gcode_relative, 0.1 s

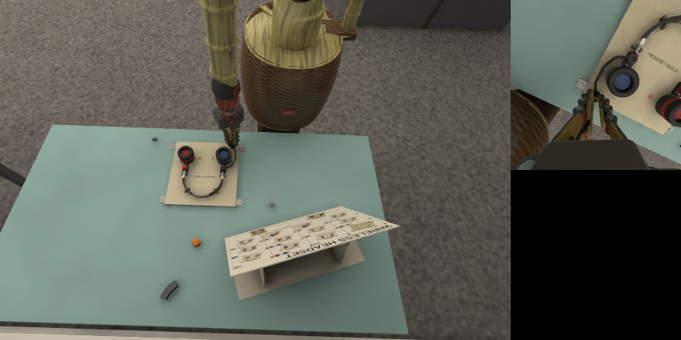R 290 -211 54, -1 0 -100, 51 -86 0, 9. Base. Camera 851 -122 887, -47 1 -88, -3 100 2

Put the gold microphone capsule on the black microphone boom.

G91 G1 X0.2 Y-0.4 Z-0.7 A0.0 B0.0 C0.0 S0.0
